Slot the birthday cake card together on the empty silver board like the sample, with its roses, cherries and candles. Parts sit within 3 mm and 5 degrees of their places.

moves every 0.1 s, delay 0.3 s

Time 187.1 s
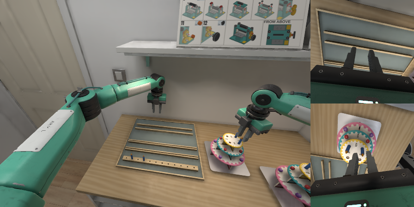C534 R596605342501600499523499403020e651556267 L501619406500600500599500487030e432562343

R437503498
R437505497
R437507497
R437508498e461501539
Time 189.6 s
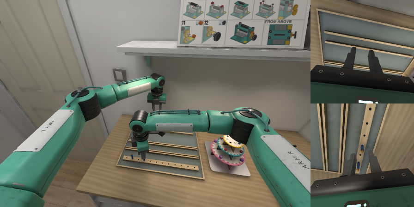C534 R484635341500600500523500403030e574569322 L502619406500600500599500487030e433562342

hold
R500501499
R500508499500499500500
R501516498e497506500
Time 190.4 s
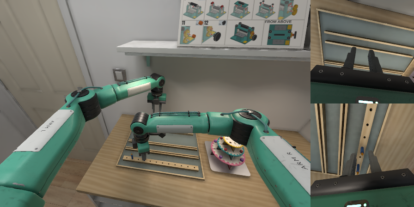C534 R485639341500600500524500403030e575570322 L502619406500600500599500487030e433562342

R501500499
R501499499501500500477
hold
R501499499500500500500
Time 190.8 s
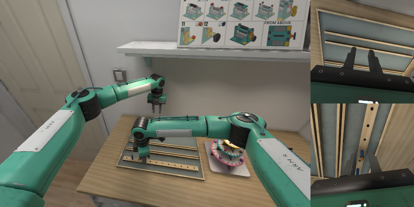C534 R485644341500600500524500403030e574573322 L502620406500600500599500487030e433562342

hold
hold
R500499499500500500497
hold
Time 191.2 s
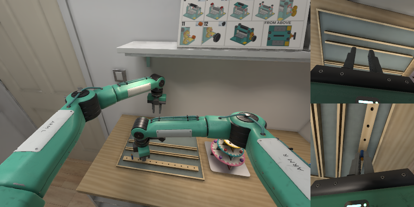C534 R485644341500600500524500403008e574573322 L502620406500600500599500487030e433562342

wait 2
R502488499
R505475499
R515463501
R528458502
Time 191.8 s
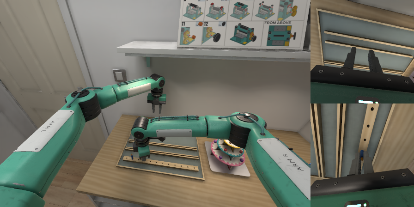C534 R485644341500600500524500403008e574573322 L502620406500600500599500487030e433562342

R542459504e540476493
R552463505e546478488 Le503502500
R556469505e549484484
R558474505e548489481
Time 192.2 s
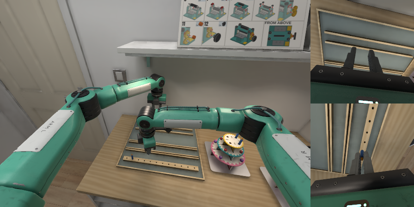C534 R493628342500600500524500403008e581566321 L502620406500600500599500487030e433562342

R559478506e547490478
R560481506e546492475
R561483506e544495473
R561484505e542497471
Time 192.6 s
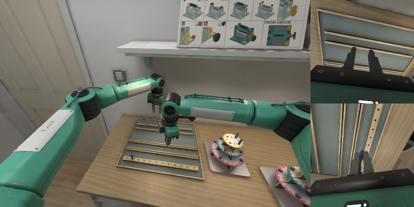C534 R517615345500600500524500403008e602558315 L501619406500600500599500487030e432562342

R561486506e538495470
R561488507
R561489507
R561491506
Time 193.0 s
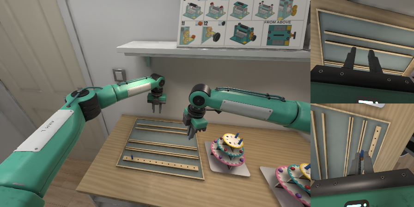C534 R544608347500600500524500403008e622555303 L501619406500600500599500487030e432562342

R561493506
R558496506e522500472
R548500505
R534504503
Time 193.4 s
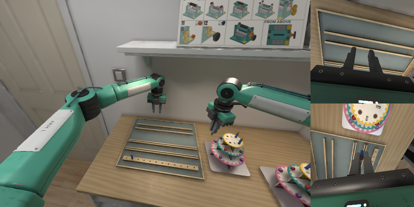C534 R570604351500600500524500403008e637554289 L501619406500600500599500487030e432562342

R518507501
R505507500
R499505500
R498502499
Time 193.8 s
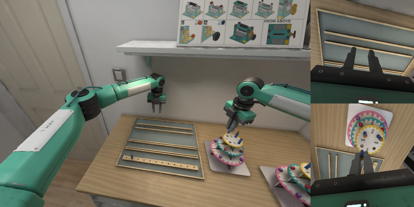C534 R589604353500600499524500403008e644555279 L501619406500600500599500487030e432562343

R498501499
hold
hold
hold
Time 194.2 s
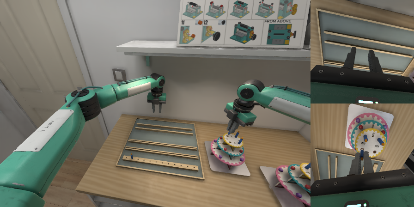C534 R590607353500600499524499403008e645556278 L501619406500600500599500487030e432562342

hold
hold
R497498499
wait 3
R499500499
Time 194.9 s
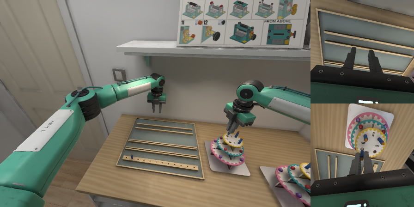C534 R589607353500600500524500403008e645556278 L501619406500600500599500487030e432562343

R499501499501501500500
R499502499
R499502498
R499503498
R499503499
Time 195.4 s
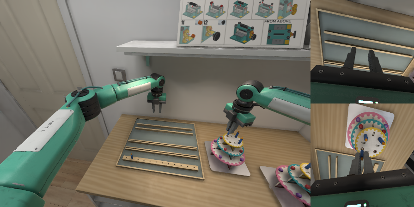C534 R589607353500600500523500403008e645556278 L501619406500600500599500487030e432562343

R499503499
R499502499
R499502499
R500502499
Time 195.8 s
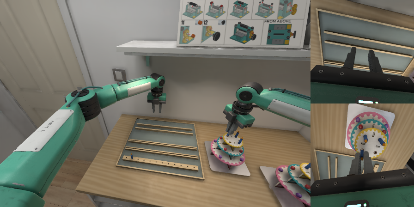C534 R589609353500600500523500403008e645557278 L501619406500600500599500487030e432562343

R500502499
hold
hold
hold
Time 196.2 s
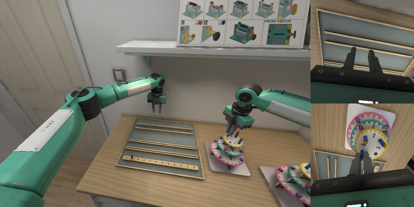C534 R590610353500600500523500403008e645558278 L501619406500600500599500487030e432562343

R499499499500500500512
hold
hold
hold
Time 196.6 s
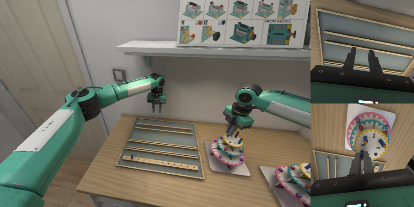C534 R590611353500600500523500403009e645558278 L501619406500600500599500487030e432562343

R498497499 L498498499
R498486499 L489492498500499500500
R495474499 L478484497500498500500
R474475497e489487515 L459483495500497500500
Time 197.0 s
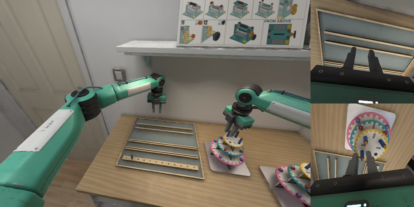C534 R590611353500600500523500403020e645558278 L501619406500600500599500487030e432562343

R450486495500500499510e481490526 L444486494500495500500
R435494494e474493533 L434492494500493500500
R433499494e470496535 L433499493500493500500
R434501493 L435503493500494500500
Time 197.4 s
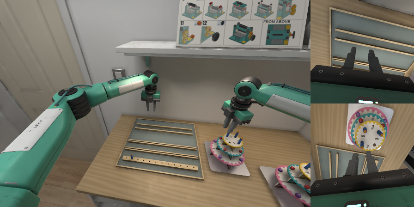C534 R582603352500600500523501403020e643555280 L489614405499600500600501490030e422560342

R435502493 L440506493499495500500e458504483
R435504493 L454512494499496500500e470506486
R434505494 L470515496500497500500e482507491
R435508494 L485512498e493505496
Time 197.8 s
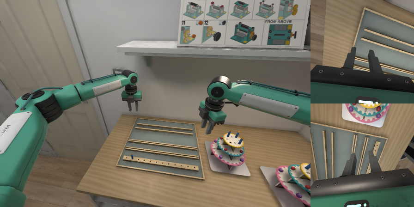C534 R555603350501600501523500403030e632552294 L462614403500600501600500500030e400560335

R436508494 Le500502500
R437509493500500501500
R437511493
R437514493e444507521 L501499498
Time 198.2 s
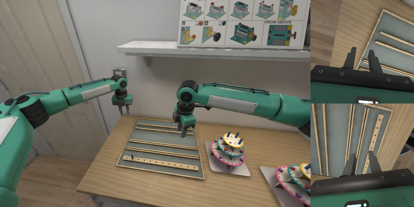C534 R526606348501600500523500403030e614552308 L450619402500600500600500503030e390562330

R438517494e444508517
R439520494e442513514
R441525494e444517510
R449532495e449519506
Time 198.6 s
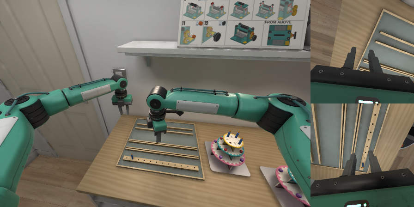C534 R499612346501600500523500403030e591554319 L450619401500600500600500503030e389562330

R457538496
R473538497
R488532498
R498519499
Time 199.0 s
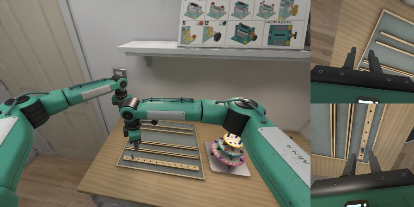C534 R474624344501600500523500403030e567560323 L451619401500600500600500503030e390562330

R501506499500499501500
hold
R501499499500500500500
hold
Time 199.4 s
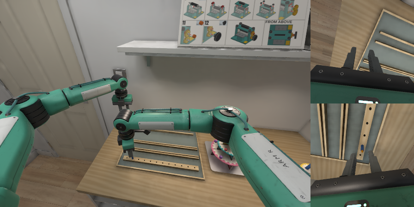C534 R469635343500600500523500403030e558568323 L451619401500600500600500503030e390562330

R501507499
R502515498
R502517498
R501514499
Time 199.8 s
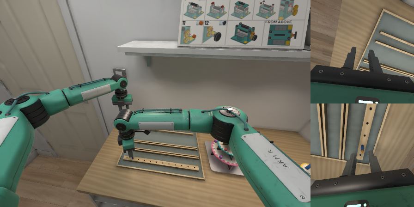C534 R469636343500600500524500403030e559568323 L451619401500600500600500503030e390562330

R501508499
hold
R501500499
R501499499500500500477
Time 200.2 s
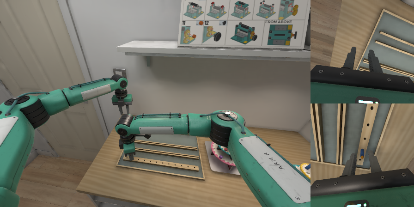C534 R469643343500600500523500403030e558572323 L451619401500600500600500503030e390562330

Re498498500
R501499499
hold
hold
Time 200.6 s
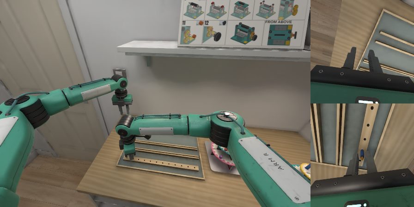C534 R469643343500600500524500403009e558573323 L451619401500600500600500503030e390562330

R500499499500500500497
hold
hold
hold
hold
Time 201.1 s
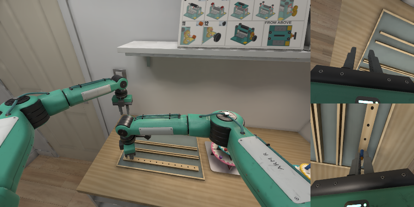C534 R469644343501600500524500403008e558572323 L451619401500600500600500503030e390562330

R502499498
hold
R502499499
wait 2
R503488499
R506476499
R517465499
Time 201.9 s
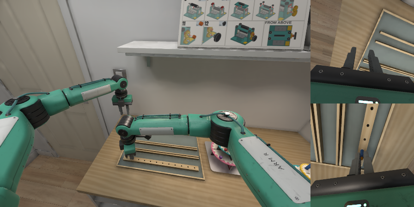C534 R469644343500600500524500403008e558572323 L451619401500600500600500503030e390562330

R530459499e528475501
R544460499
R552464499
R557471499
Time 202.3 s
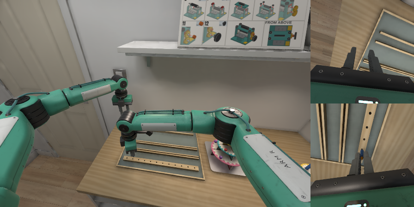C534 R472635343500600500524500403008e563568323 L451619401500600500600500503030e390562330

R558475499
R560479499e553489484
R560481499e553487480
R562483498
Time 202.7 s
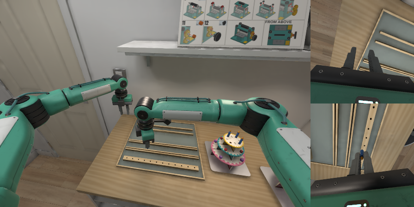C534 R493619343500600500523500403008e583558321 L451619401500600500600500503030e390562330

R562485499
R562487499
R562488499
R563489499e542498467
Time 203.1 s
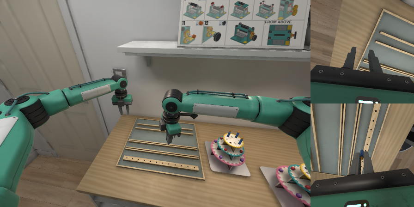C534 R518611343500600500524500403008e606554313 L450619401500600500600500503030e390562330

R562490499e539495465
R563491499
R562492499
R561495500
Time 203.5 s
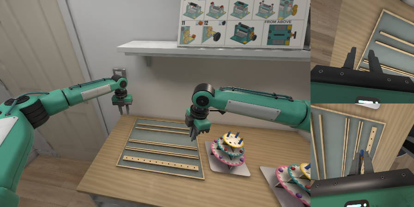C534 R545606343500600500524500403008e627553299 L450619401500600500600500503030e389562330

R559497500
R549501499e518502473
R536505499
R518507499
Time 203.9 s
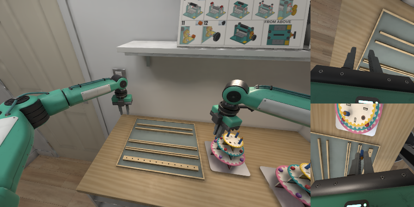C534 R572603343500600500524500403008e642553282 L450619402500600500600500503030e389562330

R505507500
R499505500
R498503499
R499501498
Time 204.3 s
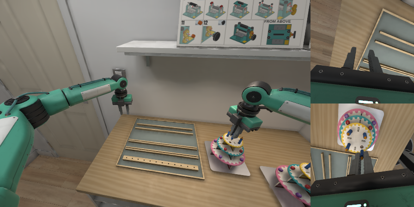C534 R588605343500600499524499403008e648554273 L450618402500600500600500503030e389562330

hold
hold
hold
hold
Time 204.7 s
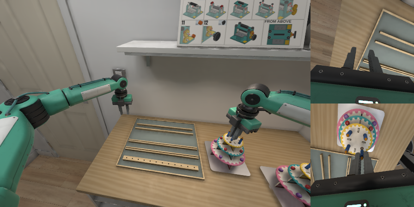C534 R588607343500600499524499403008e648555273 L450619402500600500600500503030e389562330

hold
R499499500
hold
R499499499
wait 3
R500501499
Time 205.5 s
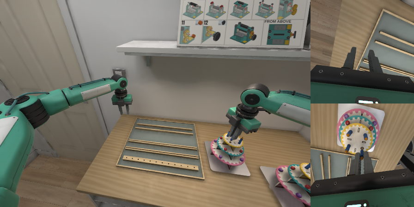C534 R588607344500600499524499403008e648555273 L450619402500600500600500503030e389562330

R500503499
R500504499500500499500
R500503499
R500503499
R500503499
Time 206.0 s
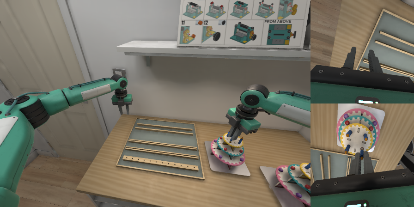C534 R588608344501600499523499403008e648556273 L450619402500600500600500503030e389562330

R500503498
R500503498
R500503499
R500502499
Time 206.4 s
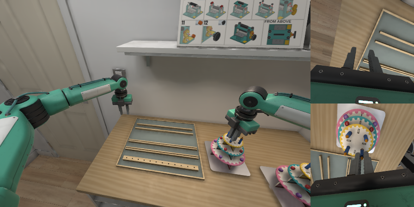C534 R588609344501600499524499403008e648556273 L450619402500600500600500503030e389562330

R500501499
hold
hold
R500500499500500500512
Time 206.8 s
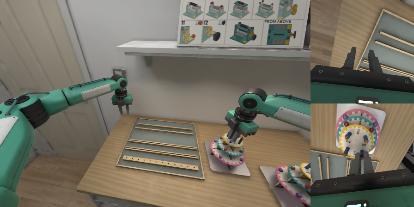C534 R588611344501600499524499403008e648557273 L450619402500600500600500503030e389562330

hold
hold
hold
R499490499
R499476499
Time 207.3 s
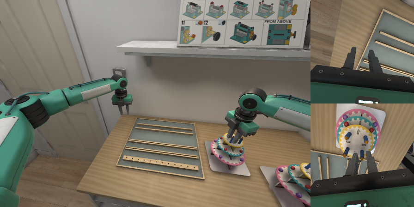C534 R588611344501600499524499403020e648557273 L450619402500600500600500503030e389562330

R502466488
R507463467e511487477
R512471449500500501520e518491461
R514485439e521500451
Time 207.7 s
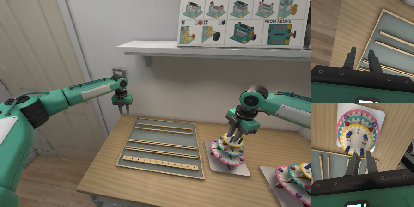C534 R588607343501600499524499403020e648555273 L450619402500600500600500503030e389562330

R513499443500500501500e518507452
R510509458
R505510475
R501506489
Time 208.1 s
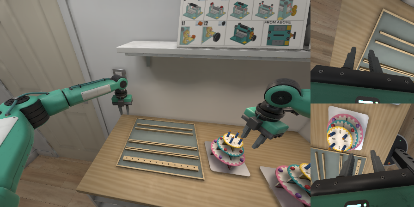C534 R592596325501600500524500403040e655553257 L450619402500600500600500503030e389562330

hold
hold
R500499499
R505503502501498500520 L506497496500500500530
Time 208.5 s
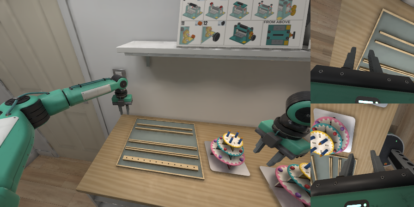C534 R595599313500600500524500403040e659555246 L450619402500600500600500503030e389562331

R512510508501494500500 L519495493500502500500
R523518516502487501500 L536495488500504500500
R535522525503479501500 L551496483500506499500e526498513
R540527527504473501500 L559497480500507498500e530498514
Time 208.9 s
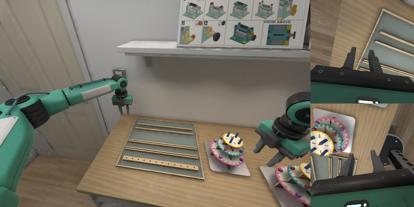C534 R596599314500600500525500403050e659556246 L451619401500600500600500503040e390562331

R538531526504470502500 L562498479500508498500e534500514
R532538522504469502500e500508499 L562500479500509498500e537502514
R523546517504471502500 L562500479500510498500e540504513
R514545511503477502500 L562500479500510498500e543504512
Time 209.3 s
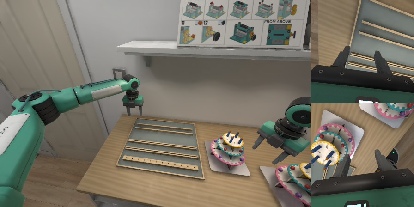C534 R609609323498600503551504414060e659559242 L471617395501600500600499495060e398561335

R506538505502485502500 L562503479499511498500e547504511
R501524501502492501500 L562503479499511498500e548503509
R499510499 L562504479500510497500
L561504479500510497500
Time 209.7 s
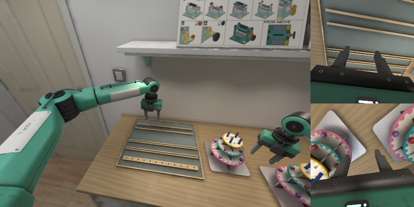C534 R620627331492600505581509442060e659563242 L498618387503600500598497481060e415562340

R498498499 L560505479499510498500
L561507479499510498500e557506497
L562510479500509498500e558507493
L559513480500509498500e556510489
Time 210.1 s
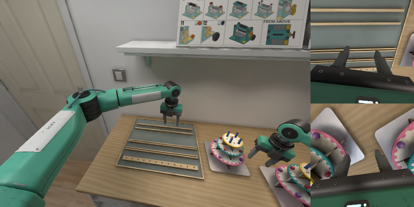C534 R620634331491599506585511448060e659565242 L525620378506600498594494466060e435564343

L556517480500508498500e557512486
L545520484500506498500e547514485
L528523490500504499500e534513488
L512518496e518510492
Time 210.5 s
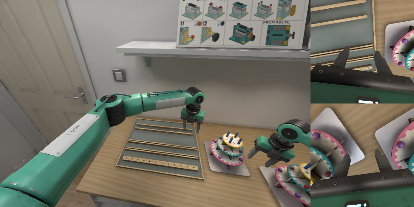C534 R620635331491599506585511448060e659565242 L552625369507600495588491453060e459568340

hold
L499500499
L498499499
hold
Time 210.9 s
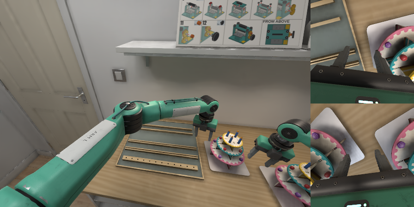C534 R620634331491599506584511448060e659565243 L566633365508600494585490447060e473572336

hold
hold
L497499500
hold
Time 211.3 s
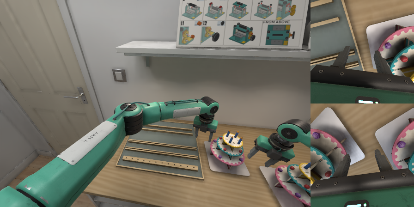C534 R620634331491599506584511448060e659565243 L566634365508599494585490448060e474572336

hold
hold
R497507499 L499506498500501500500
R496515498 L500514497
